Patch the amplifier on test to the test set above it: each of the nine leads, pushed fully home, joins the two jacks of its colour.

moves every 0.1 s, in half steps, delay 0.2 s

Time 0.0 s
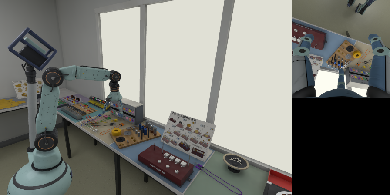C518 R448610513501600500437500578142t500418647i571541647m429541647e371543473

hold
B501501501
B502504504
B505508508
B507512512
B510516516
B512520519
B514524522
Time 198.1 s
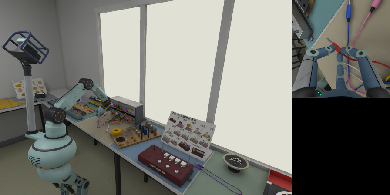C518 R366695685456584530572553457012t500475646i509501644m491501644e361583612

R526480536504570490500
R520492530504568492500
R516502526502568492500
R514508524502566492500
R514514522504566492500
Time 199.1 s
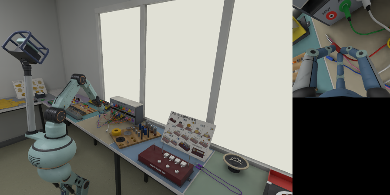C518 R378695699527582550487555418012t500475646i509501644m491501644e345577615

R508512520514550490500
R506508516510536492500
R504506508506522496500
R502504504504512498500
hold
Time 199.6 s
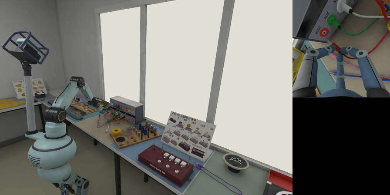C518 R381698703552575541460564435012t500475646i509501644m491501644e339585622

R500500502
R502500500500500498500
hold
hold
hold
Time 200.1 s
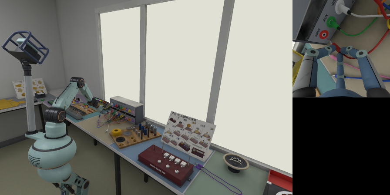C518 R381698704553574541460565436012t500475646i509501644m491501644e339585623

R502500504498502502500
R506498510496504504500
R512498516496504504500
R516500518496504504500
R514500518496502504500
R512498516
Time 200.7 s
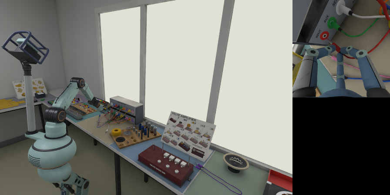C518 R384698706552577537456562435012t500475646i509501644m491501644e340588624

R510498512
R506500506
hold
hold
R500500500
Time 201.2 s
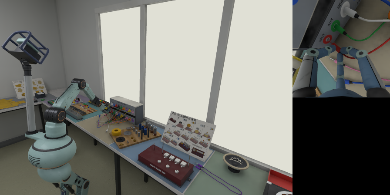C518 R386698709551578537455561434012t500475646i509501644m491501644e341589625

hold
R502500502
R508498508
R512496514
R516496518
R518496520
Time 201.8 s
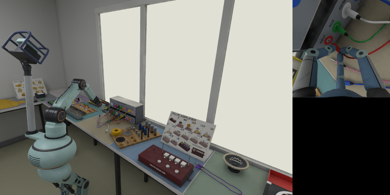C518 R387697711551578537455561434013t500475646i508503644m491503644e341590625

R518498522
R518498524
R522496526i489492493m511492493
R522498526i488494494m512494494
R516496518
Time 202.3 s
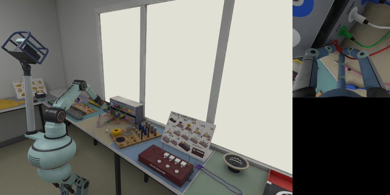C518 R391697715551578536455560434016t500475646i508508645m491508645e343594626

R512500512
R502508500
R492514488
R492512488
R494506494i489497494m512496494
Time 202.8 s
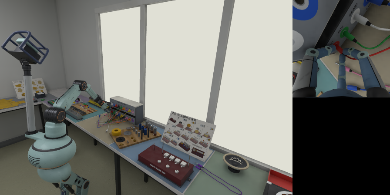C518 R390697714551578537455560434013t500475646i508503644m490504645e343593626

Ri489500495m512500495
R498502498i489501495m512501495
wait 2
Rt500505500i511510503m491509502
R498500498i513512503m489511502
R496496496i514513503m488511502
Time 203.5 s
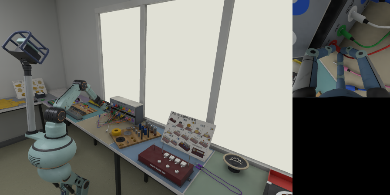C518 R389698713551578537455561434016t500478646i511505645m488506645e343593626

R494488494i506504501m495504501
R484478486500494502500i499499500m500499500
R474466476498484504500m503497500
R458456466498468508500
R444456459498452512500
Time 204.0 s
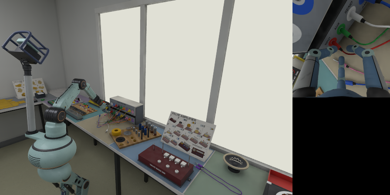C518 R385692709547579540460560430025t500480646i518511647m482511647e342586623

R434470453500438514500i499499500
R430490451502432516500
R434510455506436516500
R442524461508444516500
R456524470508458512500
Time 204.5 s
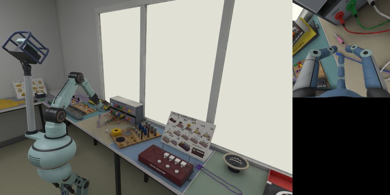C518 R366688698508581558496559419024t500480646i517510647m483510647e343571610

R472520480506474508500
R484512488502486504500
R492506496500494502500
R498502500500498502500
hold
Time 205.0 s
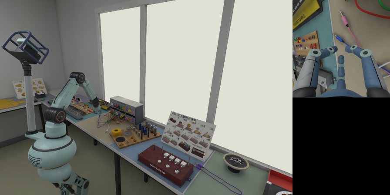C518 R360691694494579561508561421023t500480646i517510647m483510647e346571609

R500500500
hold
hold
R500508508500498500500
R500518520500496500500
R500532534500494500500
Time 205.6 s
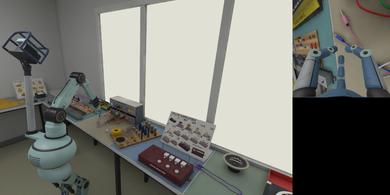C518 R360693696493579561508561422023t500480646i517510647m483510647e347572610

R498540544502494498500
R498542540502494498500
R500538532
R500532520
R500528508
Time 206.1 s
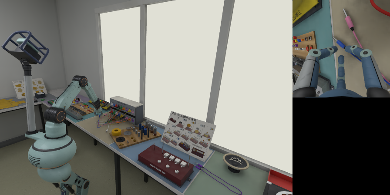C518 R360702705491579561512562422023t500480646i517510647m483510647e348583618

R500524502
R500518502
R500512500
R500512500
R500512502i501503501m499503501
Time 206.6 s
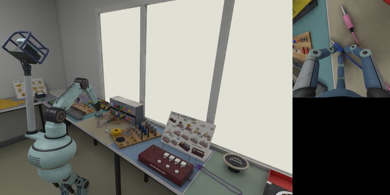C518 R360707706491578561512562423021t500480646i516507646m483507646e349587621

Ri501505501m499505501
Ri502506502m498506502
Ri503507502m498507502
Rt500495500i489497500m512497500
Ri478491489m521491489
Ri480491489m520491489
Ri487497493m513497493
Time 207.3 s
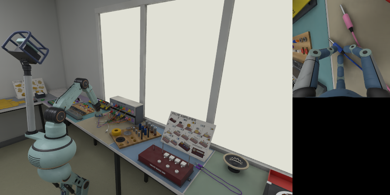C518 R360707706491578561512562423015t500478646i512504645m488504645e349588621

Ri488500494
hold
hold
hold
hold
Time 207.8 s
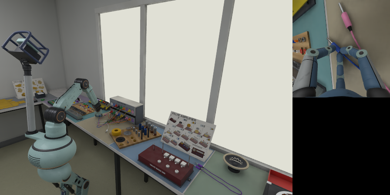C518 R360708706491578561512562422012t500475646i509501643m491501643e349588621

hold
R500496500
R502492498
R502482494498502500500
R504472492498506500500
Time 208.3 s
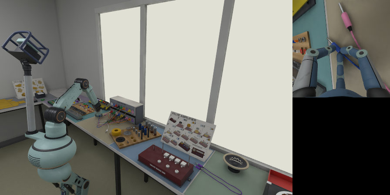C518 R360707706491579561512562422012t500475646i509501643m491501643e349587621

R508458488496512498500
R514446482494520498500
R524436476494528496500
R536430470494534494500
R546424468498538494500
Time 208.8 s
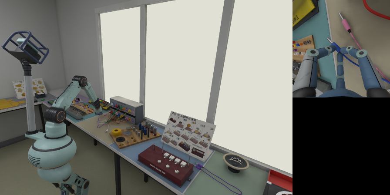C518 R363697702499581559503559420012t500475646i509501643m491501643e346576614

R552424468500540494500
R554434471500542494500
R552446480502542492500
R550462494504540492500
R546474508506538492500
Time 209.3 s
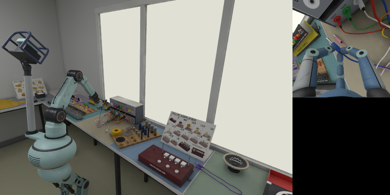C518 R377678694524580554477559423012t500475646i509501643m491501643e342564603

R540488512506534494500
R536492514506532494500
R526494510504524494500
R514496506502514496500
R508498502
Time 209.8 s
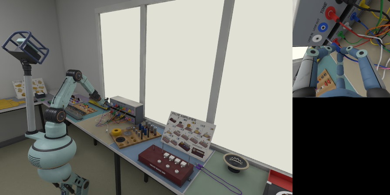C518 R388672696545576547457565437012t500475646i509501643m491501643e341566606

hold
hold
R500500502
hold
R500500500
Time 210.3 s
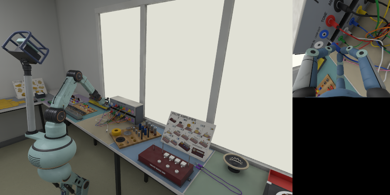C518 R390672696548575546456566439012t500475646i509501643m491501643e342567606

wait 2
R502500502
R504500504
R508502508498502502500
R510504512
R510504514498500502500
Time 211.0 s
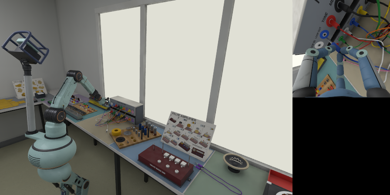C518 R391672697547576545455565439012t500475646i509501643m491501643e342567607

R510502512498500504500
R512500512498500502500
R512500512
R508500508
R504500506
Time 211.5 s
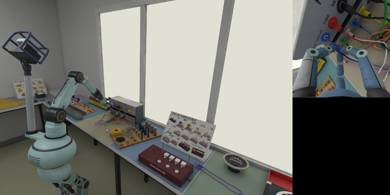C518 R394673700546577544454563438012t500475646i509501643m491501643e344570609

hold
hold
hold
R510492508496502504500
R516488516492500508500
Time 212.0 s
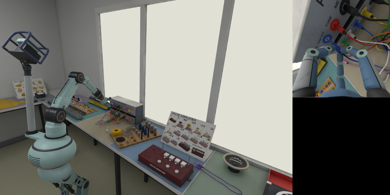C518 R394673701546577544454563438012t500475646i509501643m491501643e344571610

R514492520
R516496522498500502500
R520500522
R520496522
R524494526i488493493m512492493
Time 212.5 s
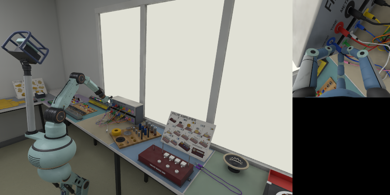C518 R397671705543581540451558435015t500475646i509507644m492507644e346574612

R526498528m512491493
R520500520i487492493
R512498512
R502506500
R492512488i488490492
